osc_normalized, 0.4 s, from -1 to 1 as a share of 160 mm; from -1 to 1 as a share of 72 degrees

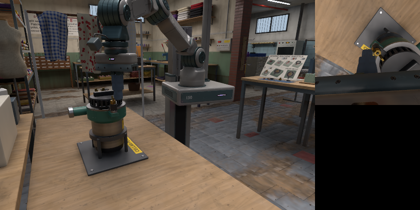R 526 -465 230, -1 -1 -100, -56 -83 1, 0. Base. Camera 1102 -508 355, -93 26 -27, 28 96 -1

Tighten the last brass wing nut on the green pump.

[-0.045, -0.033, 0.110, -0.006, -0.001, 0.012, 1.00, 0.000, 0.000, 0.000]
